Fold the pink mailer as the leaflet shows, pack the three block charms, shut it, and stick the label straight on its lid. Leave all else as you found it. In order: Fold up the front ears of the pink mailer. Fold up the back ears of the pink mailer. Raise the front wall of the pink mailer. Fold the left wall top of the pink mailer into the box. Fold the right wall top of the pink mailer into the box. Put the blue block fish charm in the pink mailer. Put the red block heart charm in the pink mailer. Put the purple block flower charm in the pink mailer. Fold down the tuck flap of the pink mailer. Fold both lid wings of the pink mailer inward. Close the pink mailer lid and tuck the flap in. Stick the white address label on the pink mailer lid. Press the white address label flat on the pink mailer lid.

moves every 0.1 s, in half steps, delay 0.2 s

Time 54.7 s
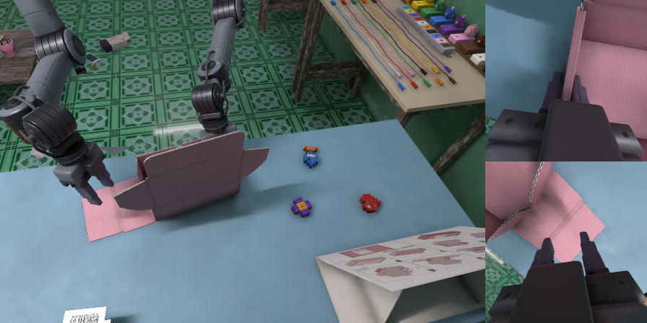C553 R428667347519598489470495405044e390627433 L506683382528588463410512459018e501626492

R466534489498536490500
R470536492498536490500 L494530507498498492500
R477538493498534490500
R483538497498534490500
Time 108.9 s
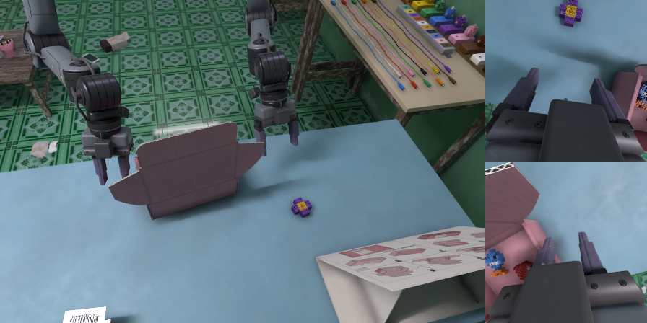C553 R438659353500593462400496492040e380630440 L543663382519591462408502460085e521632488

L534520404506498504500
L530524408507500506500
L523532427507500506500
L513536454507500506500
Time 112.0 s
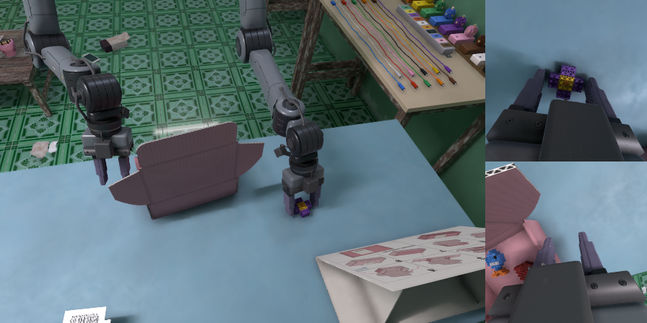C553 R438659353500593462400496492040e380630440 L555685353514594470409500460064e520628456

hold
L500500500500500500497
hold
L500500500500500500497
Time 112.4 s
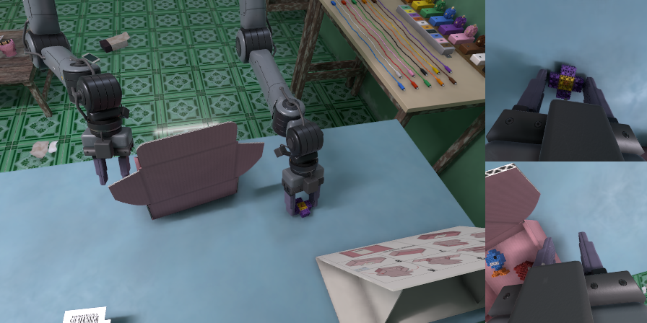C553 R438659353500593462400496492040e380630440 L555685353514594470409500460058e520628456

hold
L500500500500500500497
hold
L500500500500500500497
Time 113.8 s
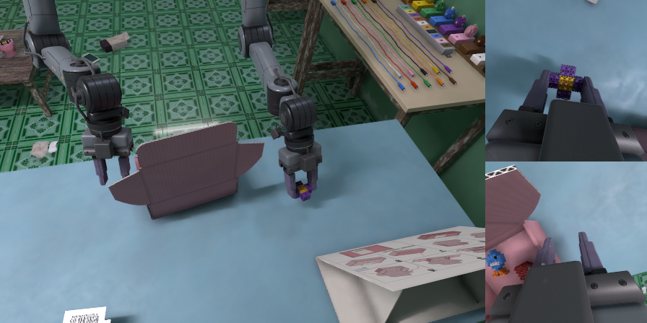C553 R438659353500593462400496492040e380630440 L552670360520590462408503460051e522631469

L454482590498504496500
L438484574498504496500
L418486552499506498500
L406492516500506500500
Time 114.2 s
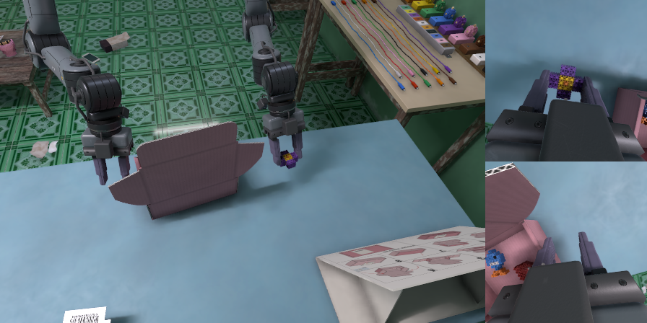C553 R438659353500593462400496492040e380630440 L541663382522588457407506464051e530630496

L401498483500506500500
L401500463
L402502456502504499500
L403500453502506499500
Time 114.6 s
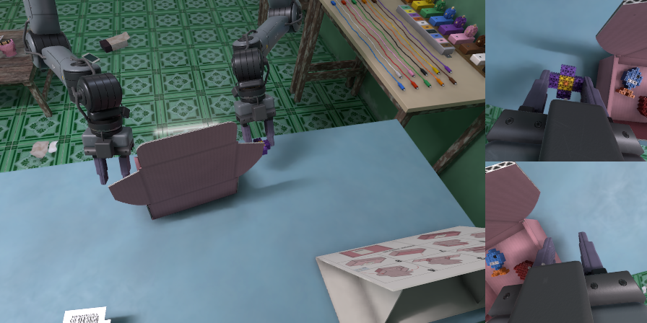C553 R438659353500593462400496492040e380630440 L521661384521587456406506468051e551623483

L402500452502506499500
L403500453502506499500
L403500453501506502500
L403502455501506502500
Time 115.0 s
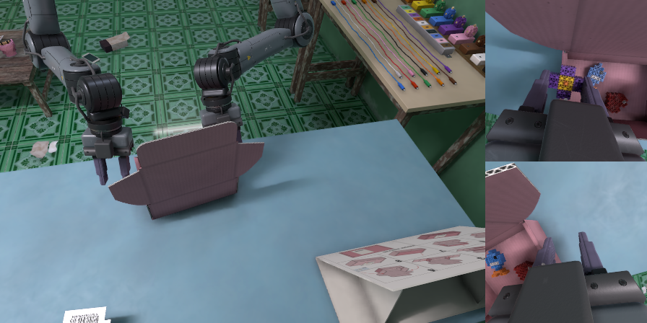C553 R438659353499593462400496492040e380630440 L499662373521587456405508471051e546623461

L406508456503506501500
L413528457506504504500
L426552465508502507500
L449574478511502510500
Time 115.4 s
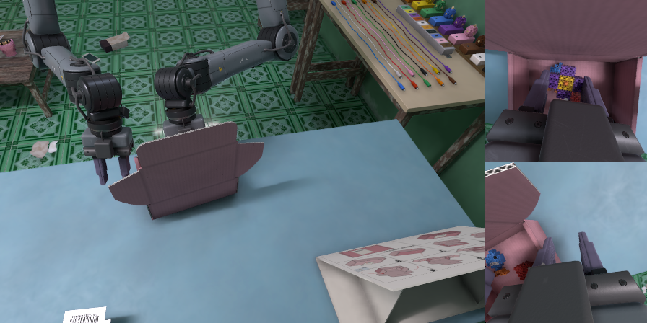C553 R438659353499593462400496492040e380630440 L478663363518588457403508475051e529624448

L475586490515500513500
L495576498512500512500
L502556499509500509500
L504530500
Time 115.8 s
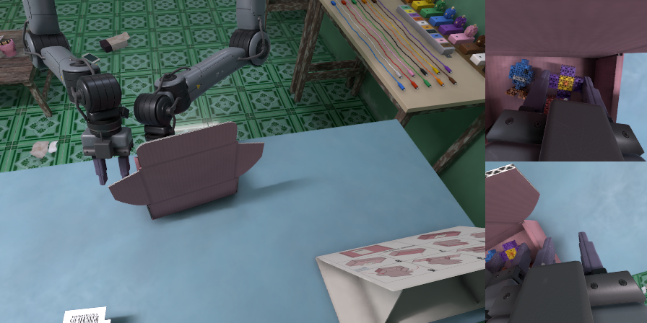C553 R438659353499593462400496492040e380630440 L468679359511593465403502476051e512628452

hold
hold
hold
L500500500
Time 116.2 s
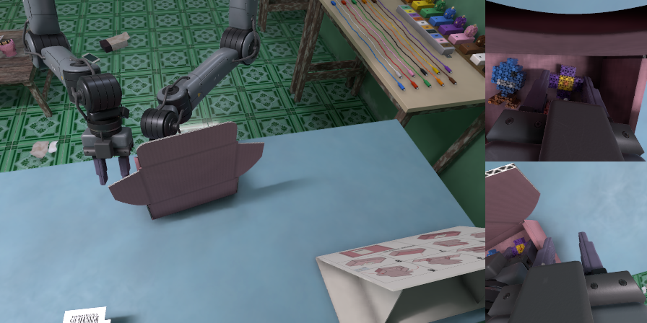C553 R438659353500593462400496492040e380630440 L469685359508594468403500476051e510628453

L500500500500500500511
hold
hold
hold
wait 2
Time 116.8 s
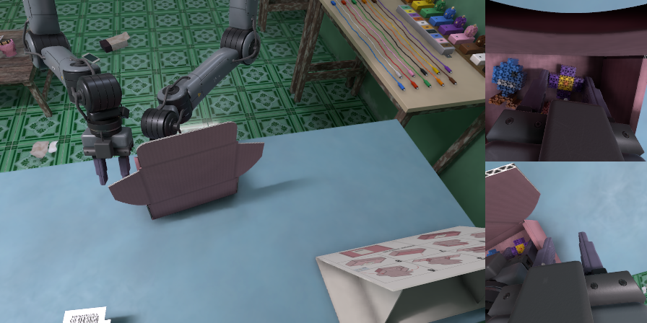C553 R438659353500593462400496492040e380630440 L469685359508594468403500476062e510628453

L500486500499504498500
L500458500500508496500
L506432504498514492532
L515418508498524487500
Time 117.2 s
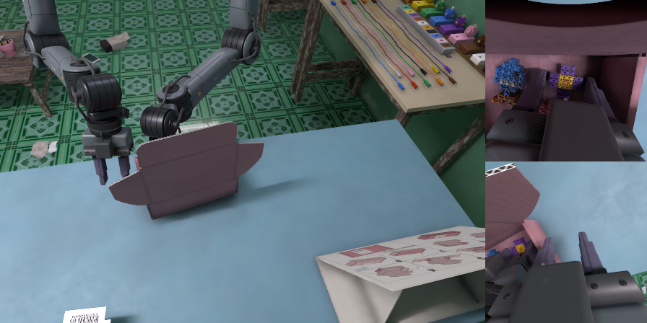C553 R438659353500593462400496492040e380630440 L469682359508594468402501478062e511628453

L531420519499530485500
L549432528501530484500
L563452539501532484500
L575470546504532485500
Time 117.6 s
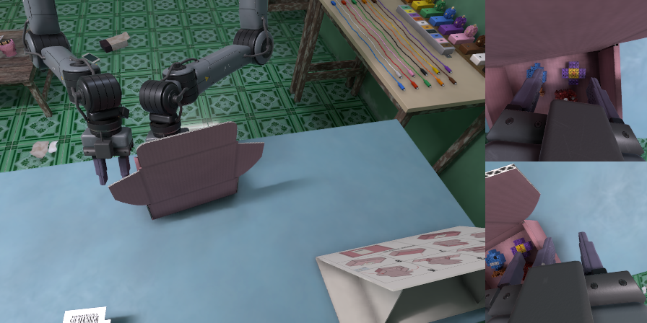C553 R438659353500593462400496492040e380630440 L475663363511593465401512499086e523627453

L581482550506532484500
L580488548506532484500
L580490548506532484500
L579490549505530487500
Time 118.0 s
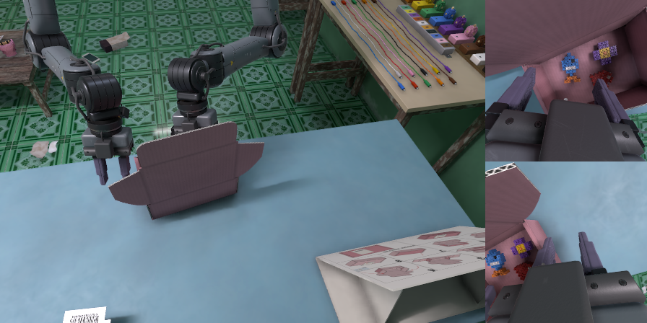C553 R438659353500593462400497492040e380630440 L492658373513592464406523525094e533629467

L572494543505530487500
L559500536507532486500
L539502521506524488500
L515502508502510495500
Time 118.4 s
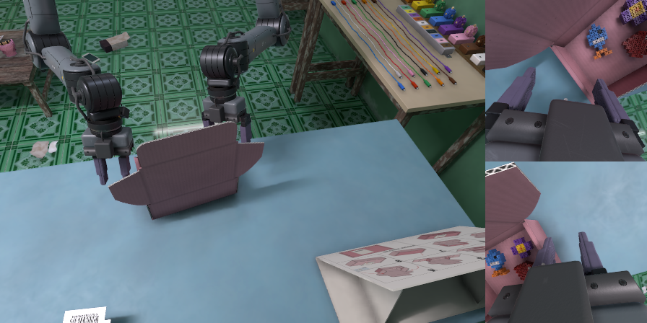C553 R438659353500593462400497492040e380630440 L508657383514593465418531548094e535630482

hold
hold
hold
L499500498
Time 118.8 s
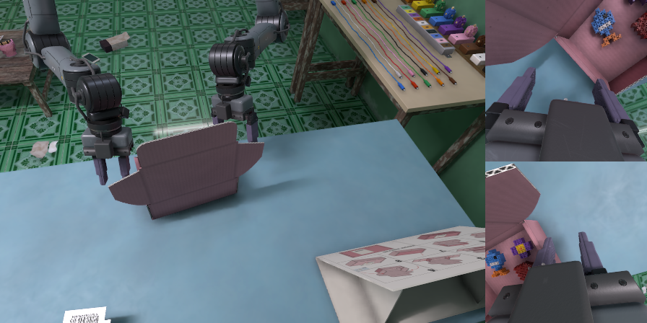C553 R438659353500593462400496492040e380630440 L510657384515593465421532552094e535630484

L500500496500502500500 B499499501
L501500493 B497498503
L500500491 B496497504
L501500488500502500500 B495497505
L501500484 B494496506
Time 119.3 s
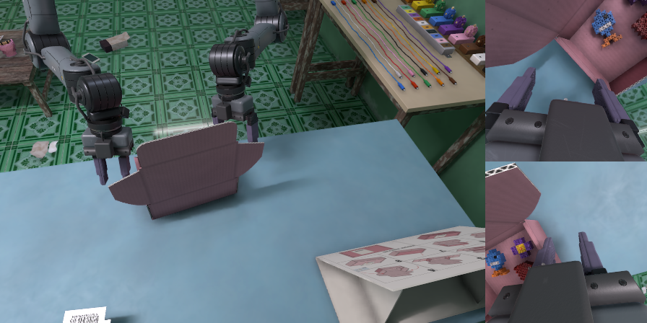C553 R438659353500593462400496492040e379630440 L510657384515593465421532552094e533630485

L501500479500504500500 B492495507
L500500478 B491494508
L502500477500504500500 B491494509
L505500473500504500500 B490493510
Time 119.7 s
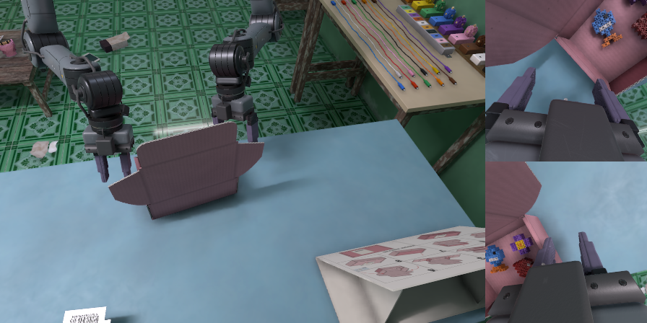C553 R438659356501593462401496490040e377630441 L510657384514593465421532552094e527631486

L503500470500504500500 B489493510
L501500471500504500500 B488492511
L503500470500504500500 B487492512
L504498467500506500500 B487491513
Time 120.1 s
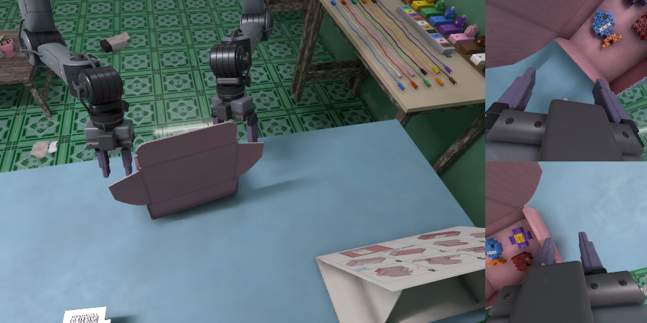C553 R438659360502593462401496487040e375630443 L510657384514593465421532552094e520631488

L504500467500506500500 B487491513
L503500465500504500500 B487491513
L502500466500504500500 B487491512
L503498465499506498500 B487491512
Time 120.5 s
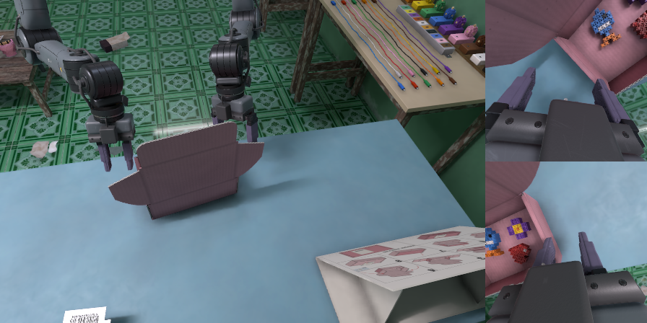C553 R438659364503593462402496483040e371630445 L510657384514593466421532552094e511631489

L503500465499506498500 B487491513
L504500467500506500500 B487491513
L503500470 B487492512
L503500470498504501500 B488492511
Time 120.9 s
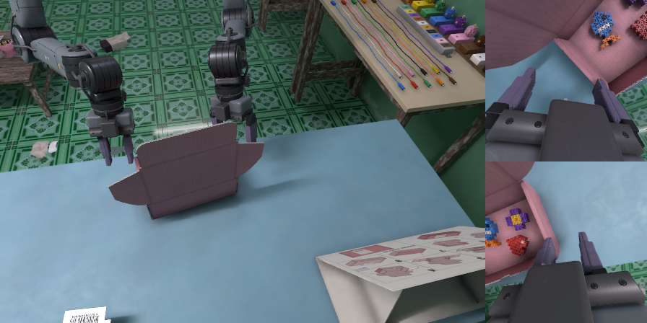C553 R437659369505593462402496479040e368630447 L509657384515593466421532553094e505630490

L503500470498506501500 B489492511
L502498472500504500500 B489493510
L501498475500504500500 B490494509
L503500479 B491494509
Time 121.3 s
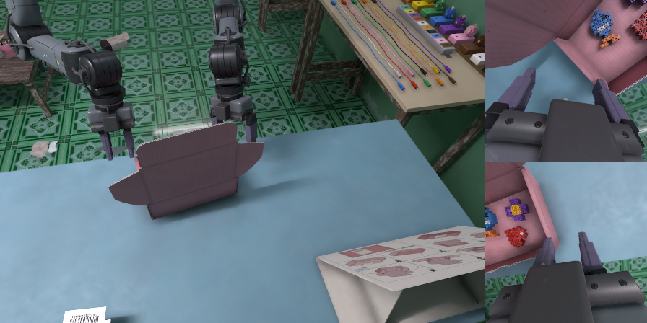C553 R437659373506593463403496476040e365630448 L509657384514593465421532553094e500629490

L502502481500502500500 B492495508
L502498481500502500500 B493496506
L502498486500502500500 B495496505
L502500490500502500500 B496497504
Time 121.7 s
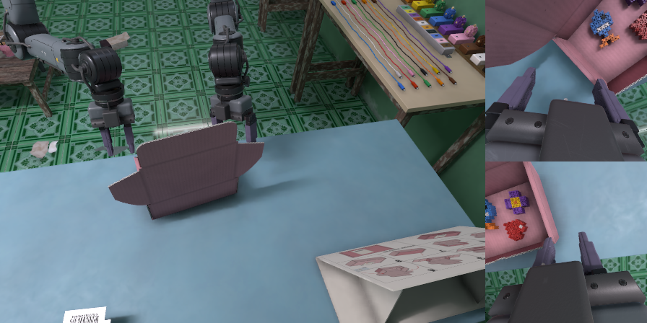C553 R436659376507593463404496473040e362630450 L509657384514593465421532552094e495628491

L500500491 B497498503
hold
hold
hold
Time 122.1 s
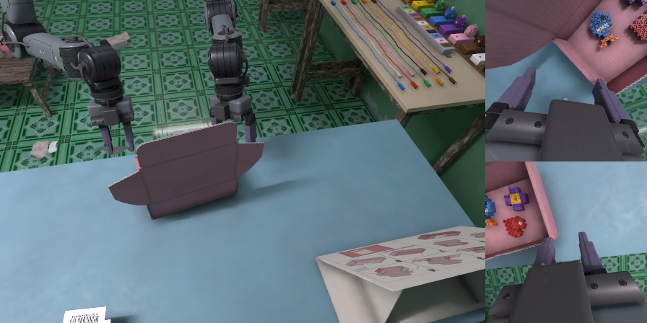C553 R436659377507593463404496472040e361630450 L509657384514593465421532552094e494627491

R503488496493488508496 L503506501
R506476493485476516500 L505514502
R508466489484474517500 L507518501
R510460489484474517496 L507516501
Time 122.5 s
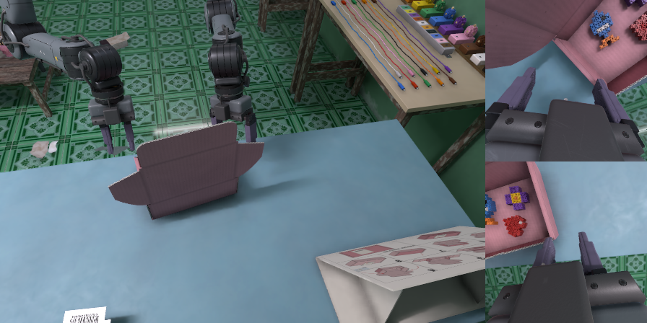C553 R437657377506591460406491466040e359628446 L509658384514593465421532552094e494627491

R512454488484472517500
R511450486484472517496
R511450486484472517500 L499500498
R513450485484472517496
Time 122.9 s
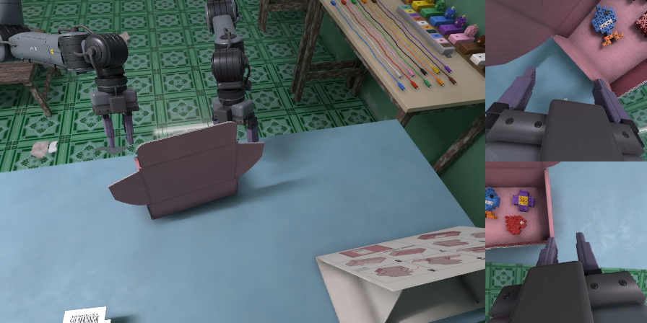C553 R439648374504586449417474450028e357624436 L510661384514593465421532552094e494628492

R514452487484474517500
R514452487484474517496
R515452484484472517500
R516454483484472517496
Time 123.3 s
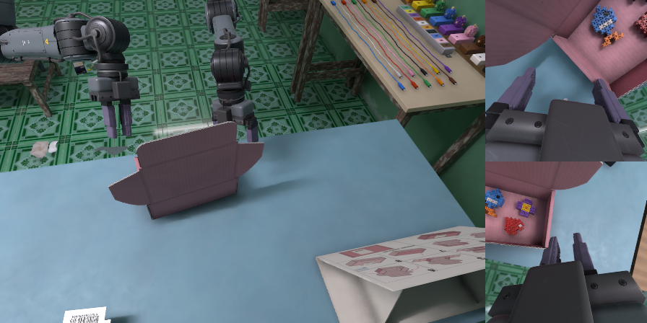C553 R442637371505579439433457439020e356620428 L510661384514593465421532552094e494627491

R517454481484474517500
R519454480484474517496
R521456479484472517500
R523458478484472517497
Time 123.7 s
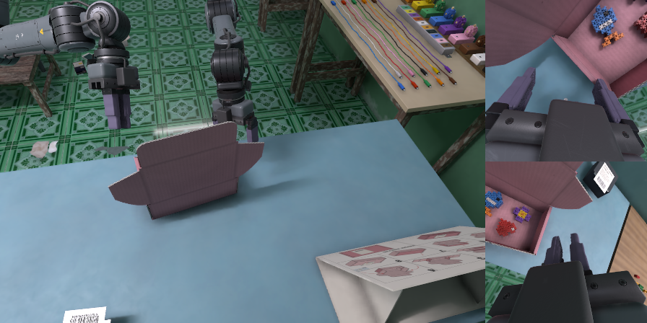C553 R445627367509572431453442434012e358616422 L510661384514593465421532552094e495627491

R525460477484472517500
R527462474484472517497
R531466472484474517500
R533470471484474517497
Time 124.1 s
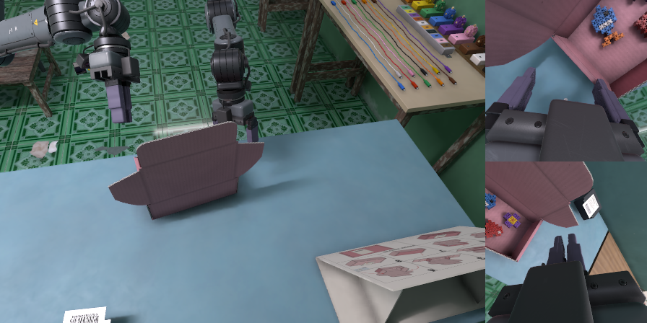C553 R451618362516564425477428434003e359611415 L510661384514593465421532552094e495627491

R534474468484472517500
R536478468484472517500
R538484469483472515500
R539488466485474514500
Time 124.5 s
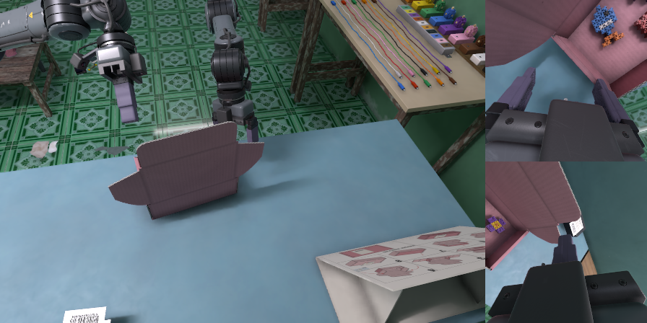C553 R458611356524556421500419442000e360602406 L510661384514593465421532552094e495627491

R542492462488480512500 L500500500
R548498462493486508500
R545502465495492504500
R535502472
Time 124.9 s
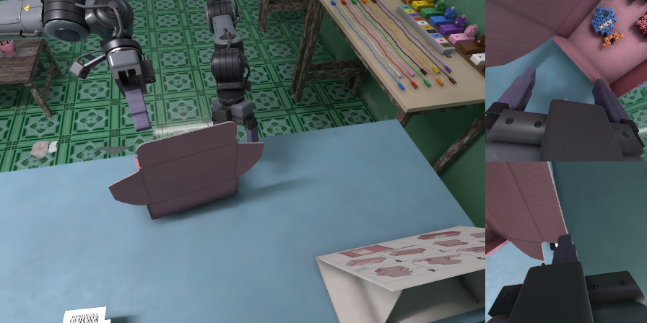C553 R467609348532550420517414453000e363588397 L510661384514593465421532552094e495627492

R520502486
R505500496
hold
hold
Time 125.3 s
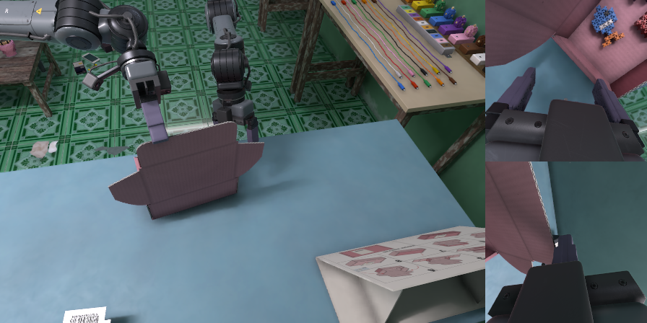C553 R474609343533550420520413454000e367586396 L510661384514593465421532552094e495627491

R500514500 L501514497
R500528500502500499500 L501526497
R494528510 L500520500
R488526526
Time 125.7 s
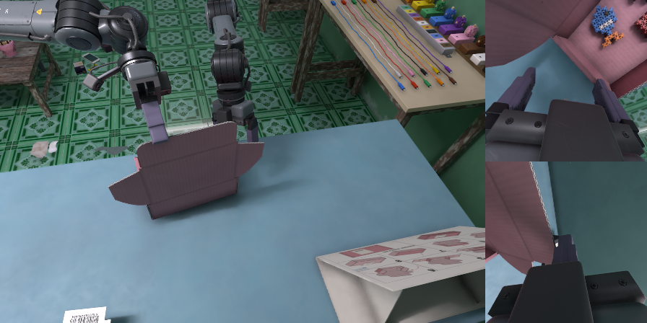C553 R474611343533550420519413454000e367585396 L510662384514593465421532552094e495627491

R482530537 L501512502499498498500
R481536544
R477542553
R475550559
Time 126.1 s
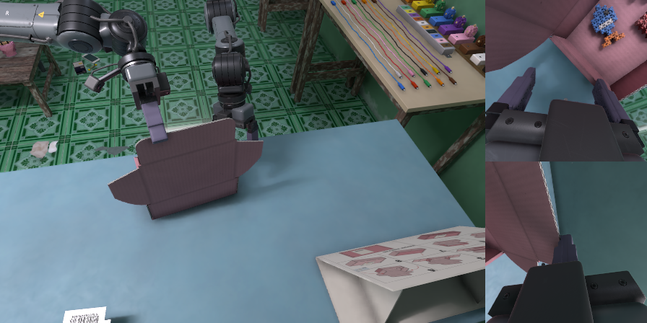C553 R472613348534549419518413455000e363586396 L510663384513593466420530553094e494627491

R477558553
R480550543
R486550531
R491556522
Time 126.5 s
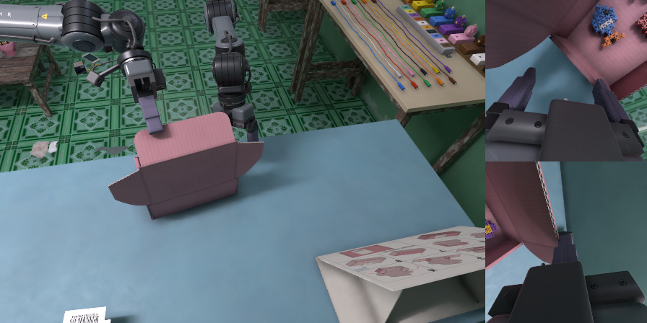C553 R467621359534550420519413454000e359585396 L510663384513593466420530552094e494628491

R498558505 L500512500
R505556487
R511548468e525486492
R517542456e529492495
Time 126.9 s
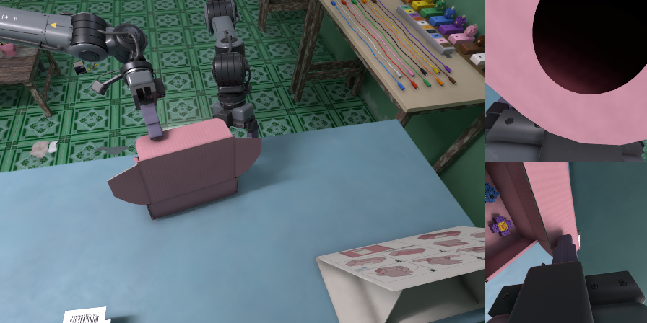C553 R466632362533550420519413454000e361580394 L510663384513593466420530552094e494627491

R518540454e529502500
R518538458
R514530464
R508516474
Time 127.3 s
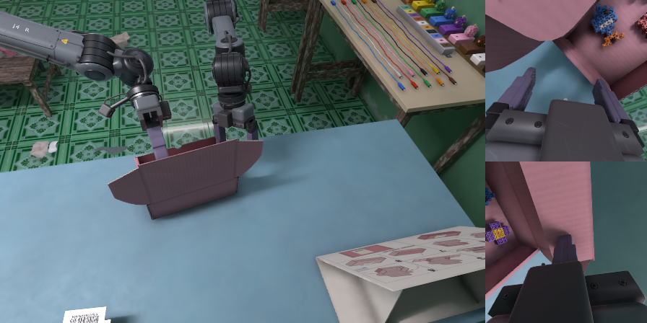C553 R469639354534550420519413454000e366579393 L510663384513593466420530552094e494627491

R489492514503498501500
R468472553504498505540 L501506502498500496500
R454464571510496511540 L504478503499504494500
R449460571514492515540 L510446502498510490496
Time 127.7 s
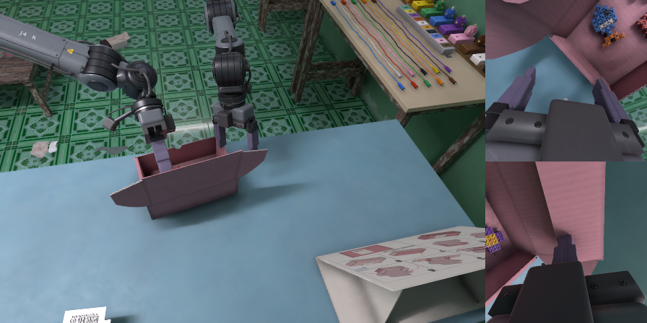C553 R469641352534551421520414453000e365580393 L510663384513593466420530552094e494627491

R438458538515490517540e437558539 L519428502498518487500
R425460500515490517540e448552540 L523430502499526485500
R417466469515490517540e463538533 L525430501501530484500
R414474450516490519529e471510514 L529430504503532483500
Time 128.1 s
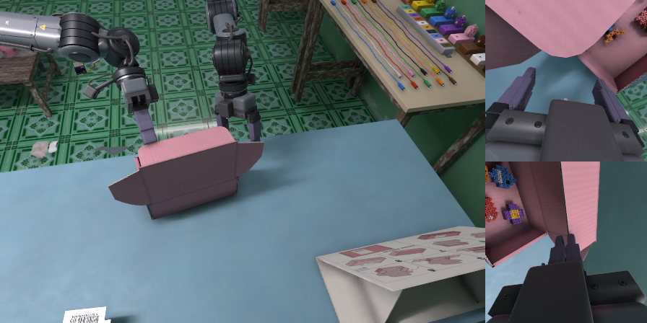C553 R457632363533562429533422447020e351591401 L513651384516592464429536560094e495627490

R421482431517490521500e480482494 L531428501501534484496
R434490421518490520500 L534428497501534484500
R466506414518490518500 L535446481501532484496
R503524412518490518500 L538466458502532481500
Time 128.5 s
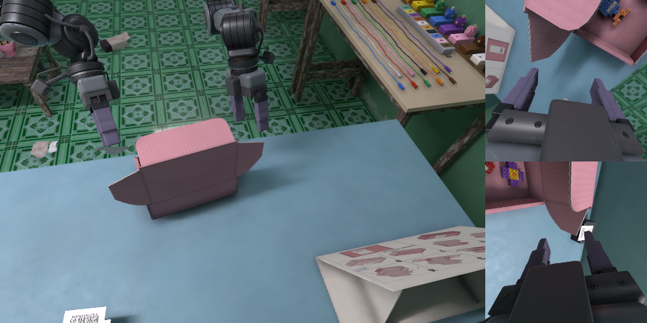C553 R440628351528574439548434441057e346589401 L520635385518590461451543576086e493625484

R528540420515490517500 L536492441502532481496
R535546430512492516500 L529518435501532484500
R527546450510494511500 L518536440501532484496
R518540467 L515540448501532484500
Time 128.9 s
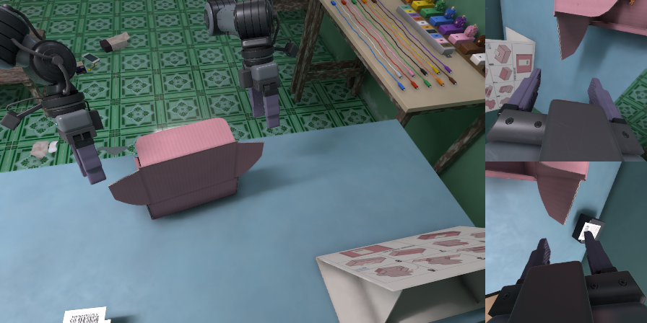C553 R441634333522585452560449438057e360584395 L527630375520588457478546586078e499619476

R507526483 L512540459499524489496
L510538469
R500502500 L506528484499502498496
L502512495
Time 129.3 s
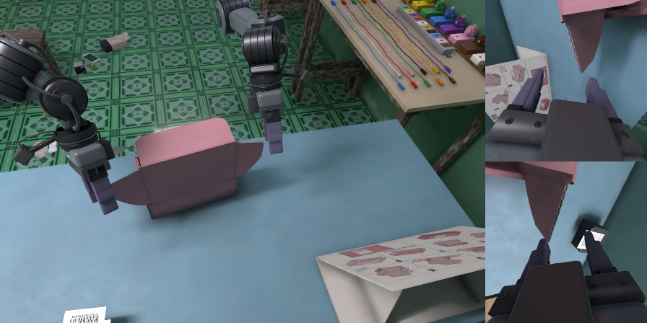C553 R444641327520587455563453438057e365584395 L531638364519587454500547588070e507615473

L500504500500500500496
hold
L500500500500500500495
Re503516507
